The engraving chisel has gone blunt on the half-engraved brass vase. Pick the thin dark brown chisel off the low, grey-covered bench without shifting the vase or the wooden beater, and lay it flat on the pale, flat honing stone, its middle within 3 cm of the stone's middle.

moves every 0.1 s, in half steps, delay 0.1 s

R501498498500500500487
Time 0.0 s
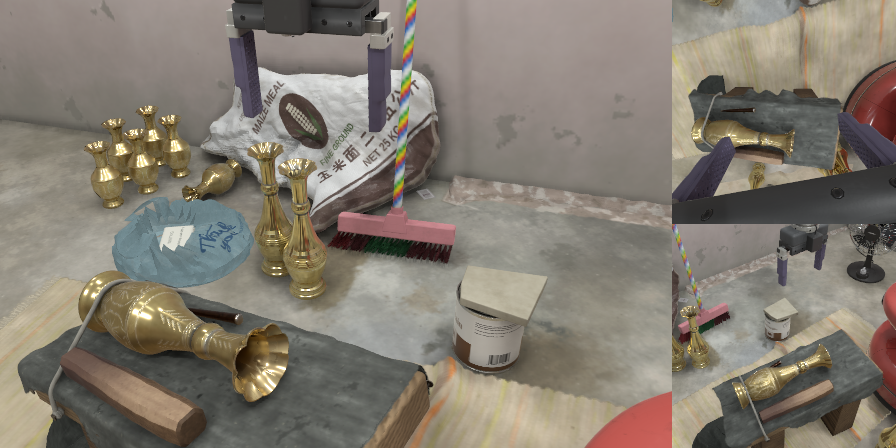C533 R494552378500600500593500464110e552461322

R493506500500494500500
R477518503498484499478
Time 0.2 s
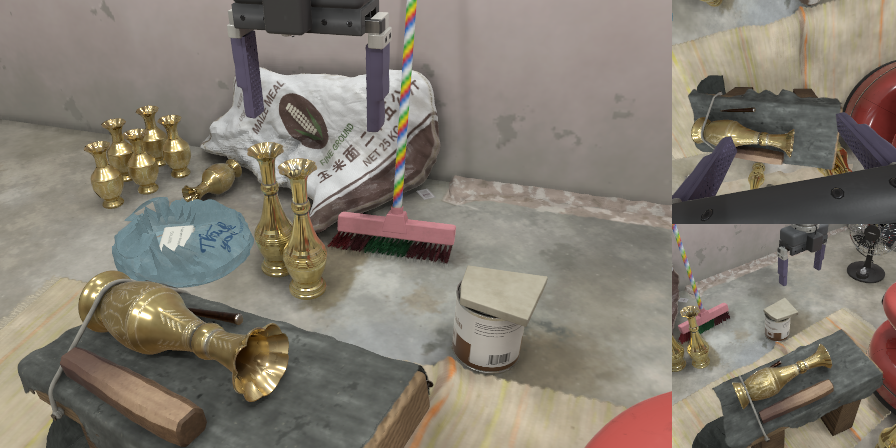C533 R494552378500600500593500465099e552461322

R466526503498474499500
R462530505496466500487
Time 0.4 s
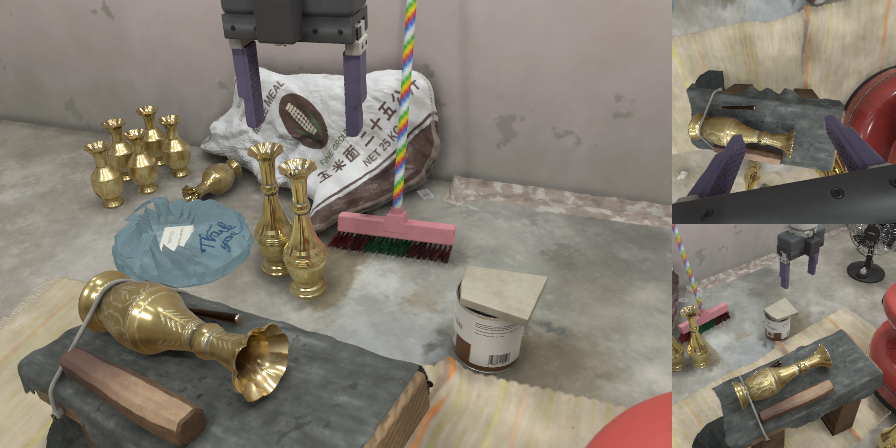C533 R491555379501600499596499472085e550462323

R462530505496464500500
R463530503497462498488
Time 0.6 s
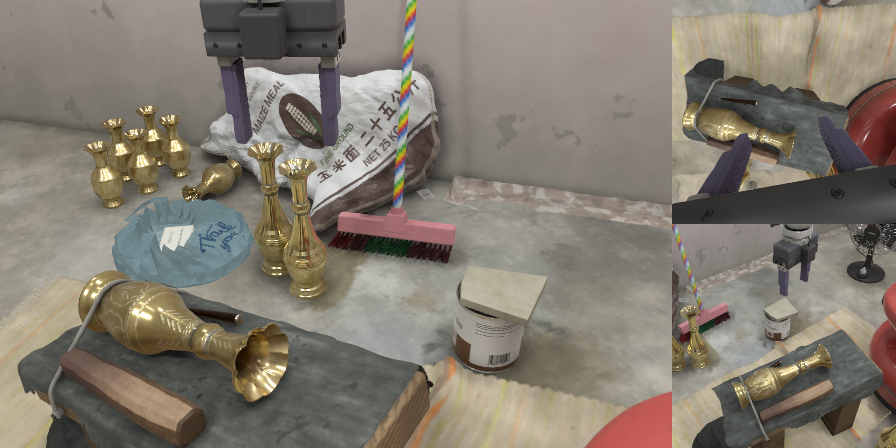C533 R486558380501600497599499485072e548465327

R466526503498462499500
R466524503496462500487
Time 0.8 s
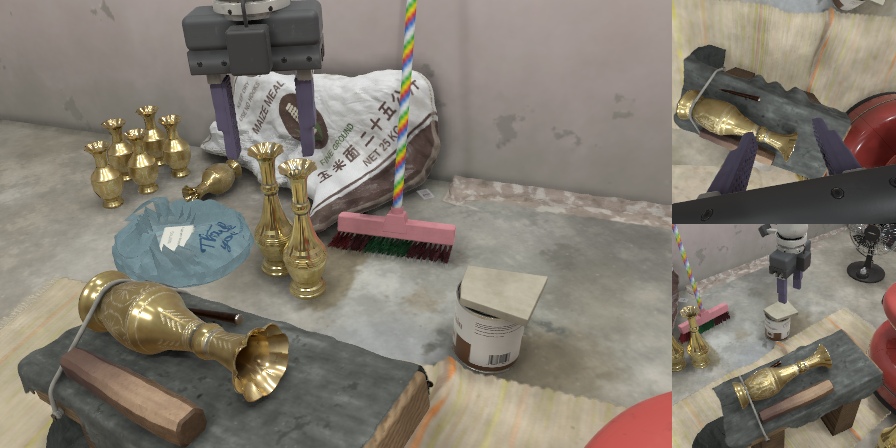C533 R483561380503600496600497499060e544468330

R467524504496464500500
R469524505497462498487
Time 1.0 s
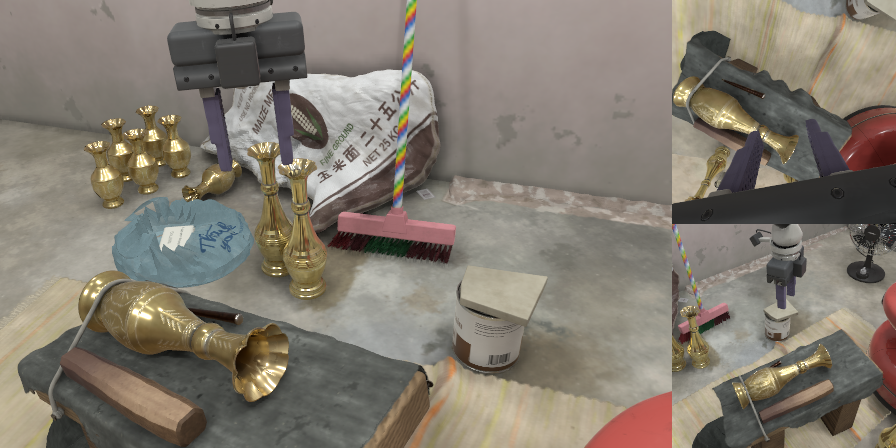C533 R479564380503600495599497513046e542471333

R470522503497462498500
R470522503496462500500
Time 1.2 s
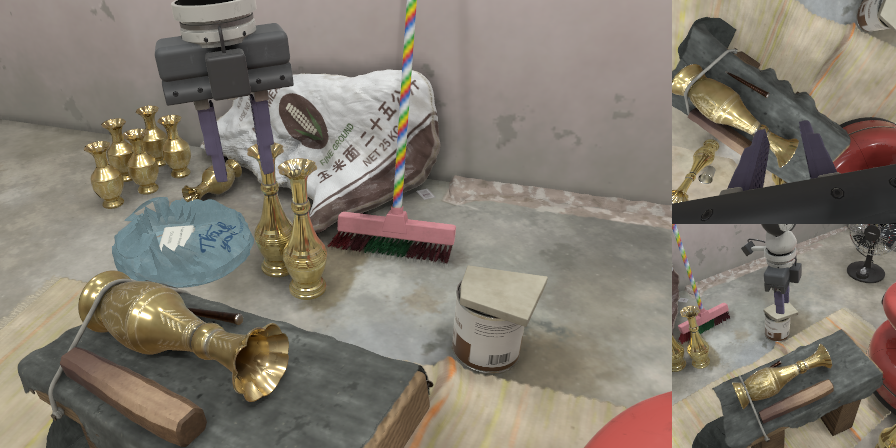C533 R475567381505600494596497527034e539474336

R468522502496464500500
R470524503497464501500
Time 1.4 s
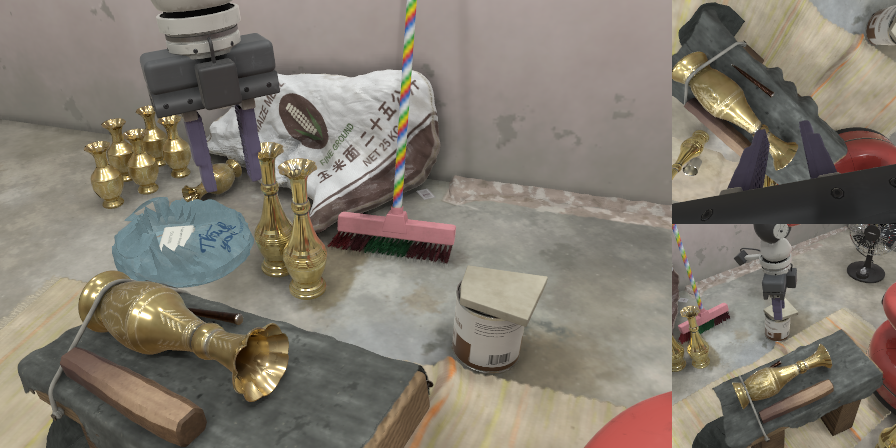C533 R472569381506600493592497540034e537478339

R470524503498462499500
R471526506497462498500
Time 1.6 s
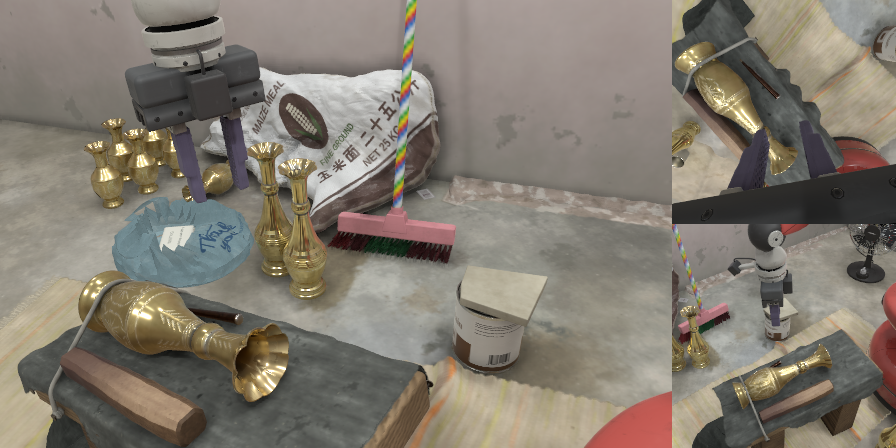C533 R469572382507599493585498552034e534481341

R467530504496462500500
R470532503496462500500
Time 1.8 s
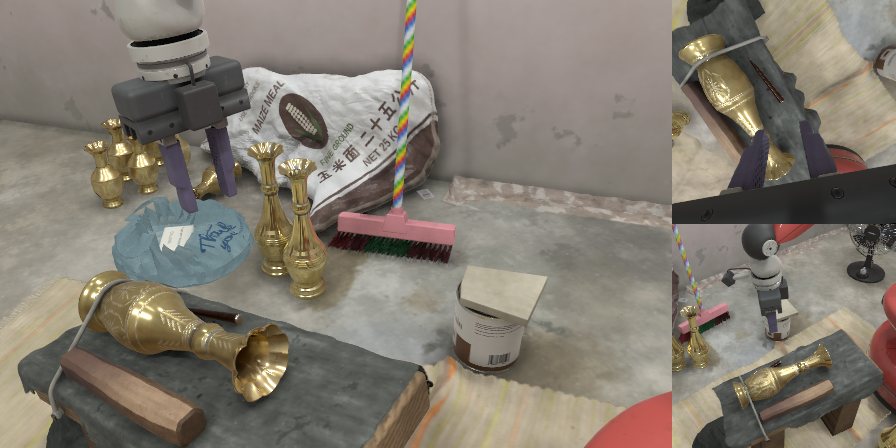C533 R465575383509599492577498564034e531486343

R470534503497464498500
R473540502497464498500
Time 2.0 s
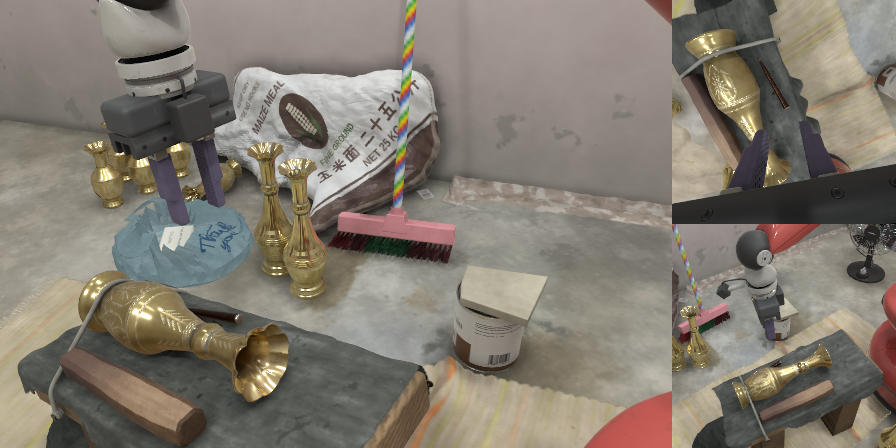C533 R462579383511599492567499574034e528490345

R480542502497468501500
R490538501498476499500
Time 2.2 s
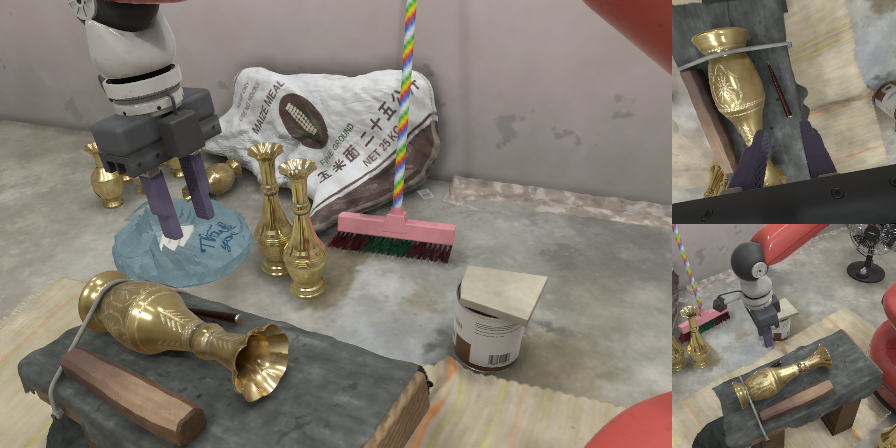C533 R459584383513599492557500582034e525495346

R496524500500486500500
R498508499500494500500
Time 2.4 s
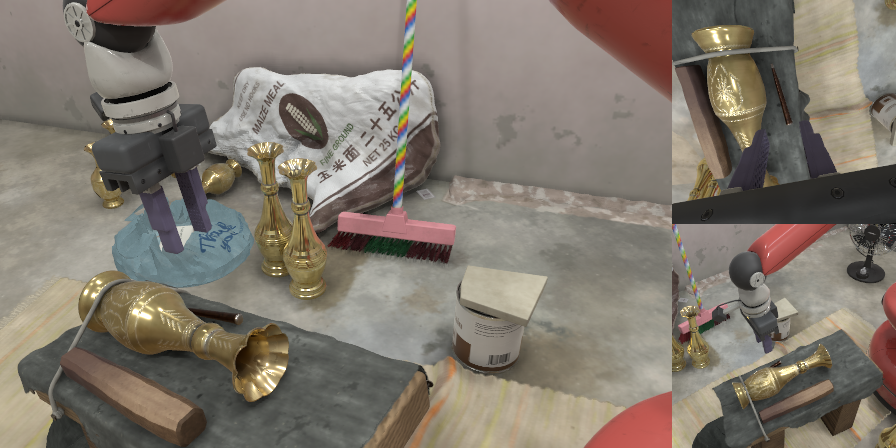C533 R458587383514599492550500586034e523499348

R501500498
hold
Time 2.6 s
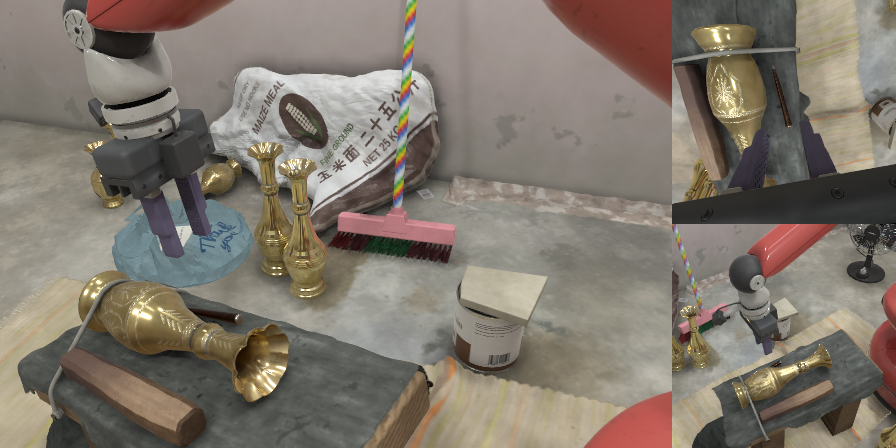C533 R458588384514599492549500587034e522500348

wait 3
R501496498
hold
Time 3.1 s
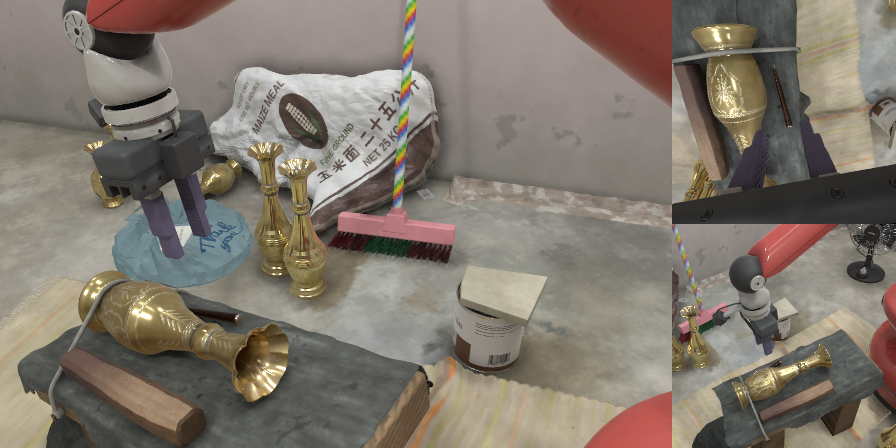C533 R458588383514599492549500587034e522500348

R501496498
hold
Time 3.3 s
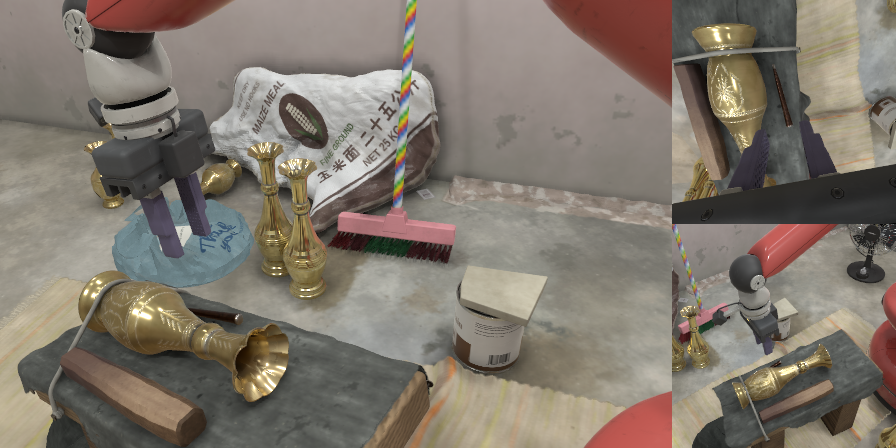C533 R458588383514599492549500587034e522500348

hold
R510508495500498500490
R519520488
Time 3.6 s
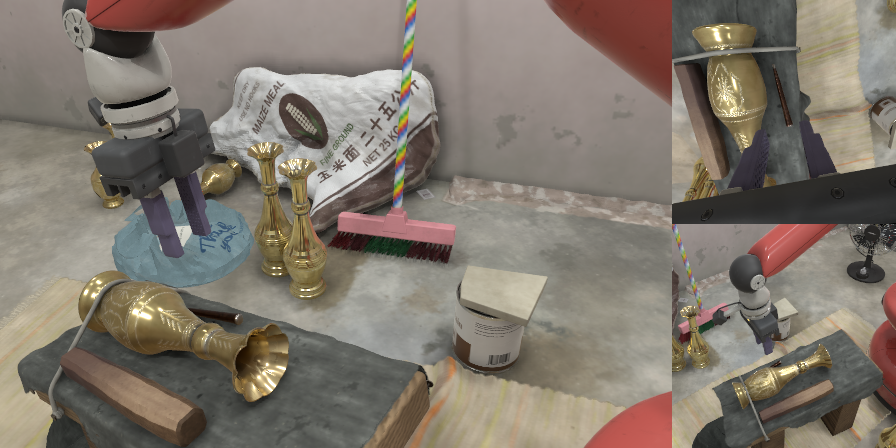C533 R458588383514599492549500587034e522499348

R522536487500498500500
R519548488500496500500
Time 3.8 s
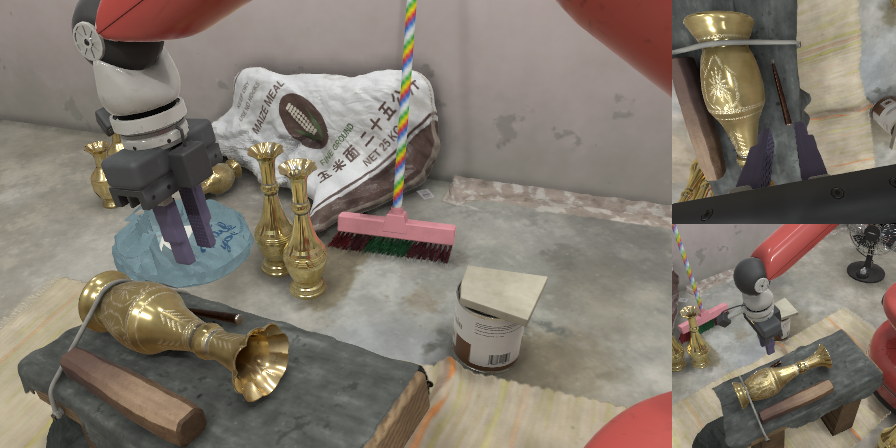C533 R461591382514599492548500588024e523498348

R517558491
R513558494
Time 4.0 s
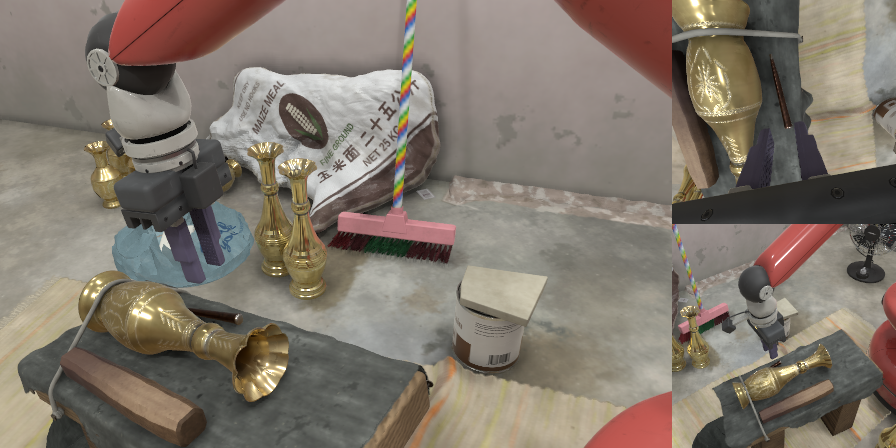C533 R463597381514599492547500588024e524499348

R510552495
R508544495
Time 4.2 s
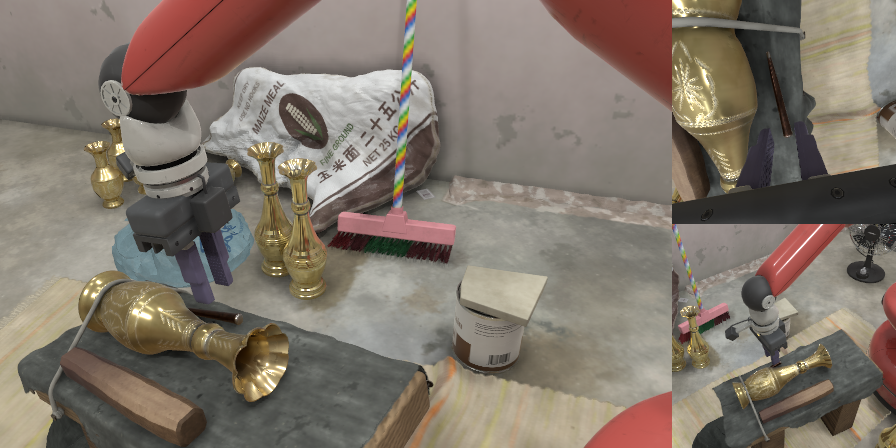C533 R464604380514599492547500588024e523501350

R506536494
R505528496
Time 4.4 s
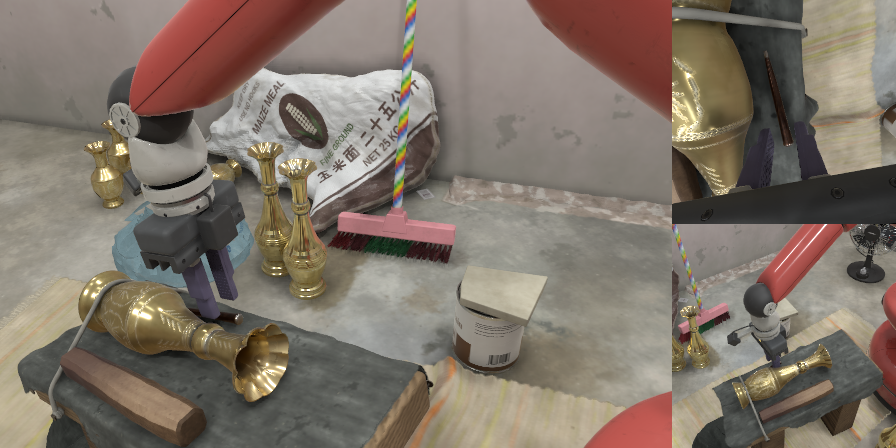C533 R465608380514599492547500588024e523503350

R503514499
R500506500
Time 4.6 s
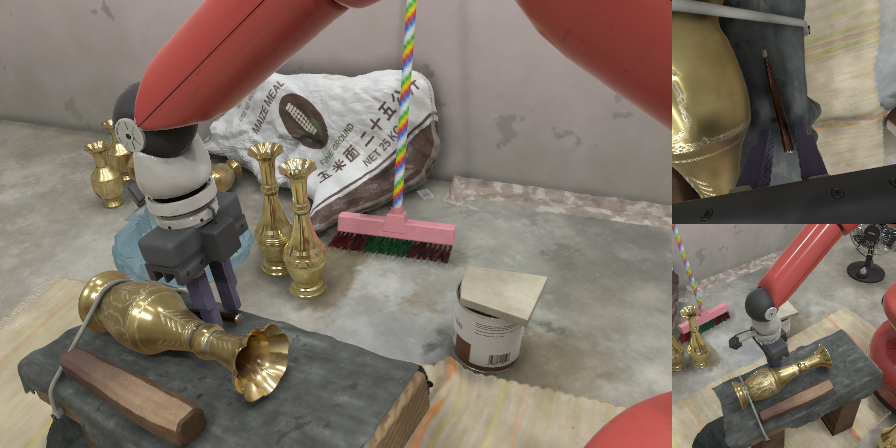C533 R465611380514599492547500588024e522504351

hold
R501498498
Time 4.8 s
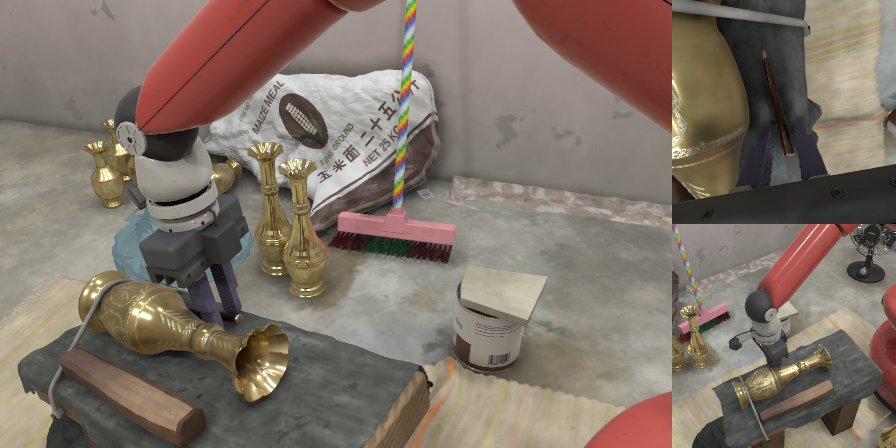C533 R465612380514599492547500588024e522505351

R501498498500498500476
hold
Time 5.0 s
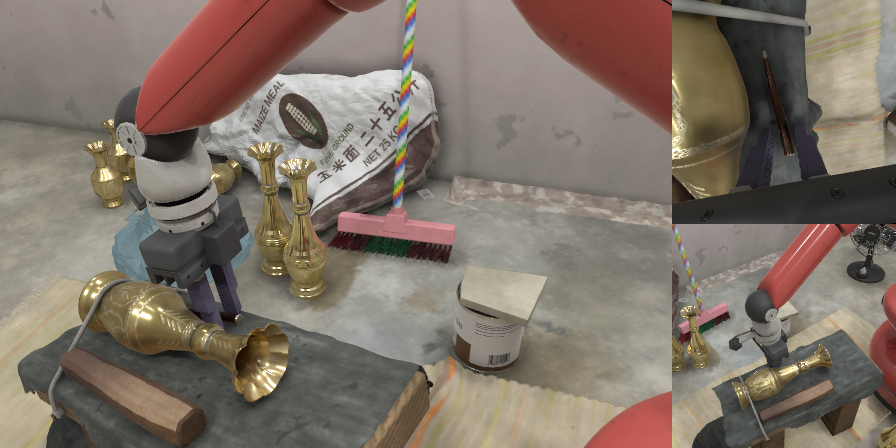C533 R465611380514599493547500588024e522505351

hold
hold
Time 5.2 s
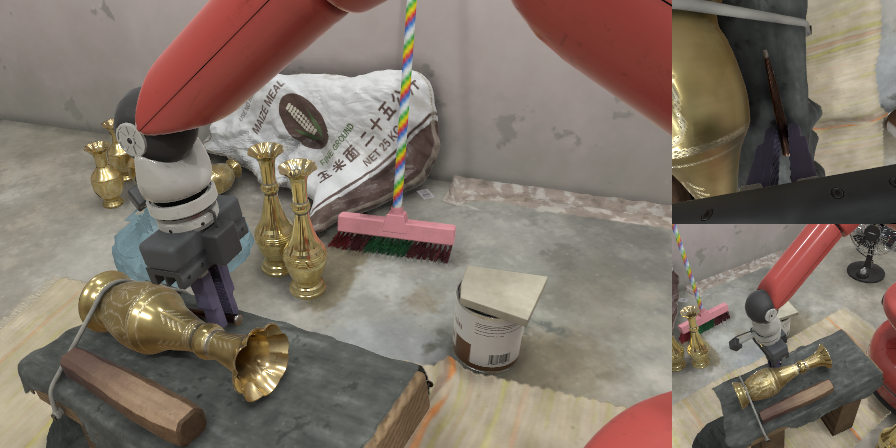C533 R465612380514599492546500589011e522505351

hold
hold
R499482502
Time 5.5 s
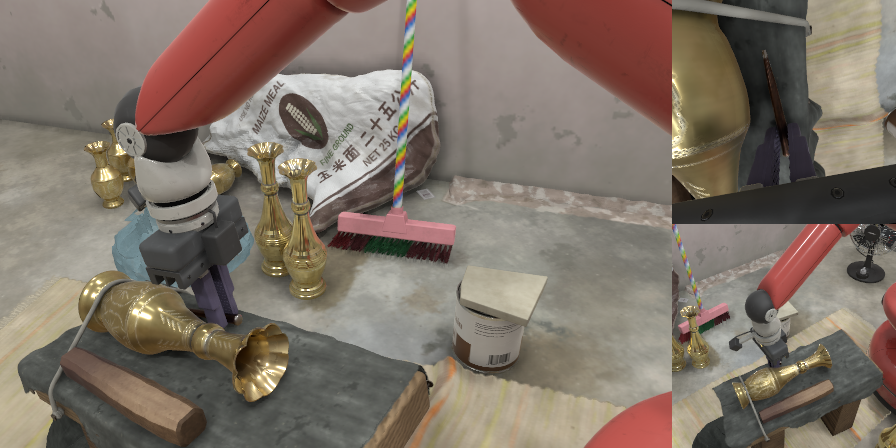C533 R465612380514599492546500589010e522505351

R500464504
R503444507
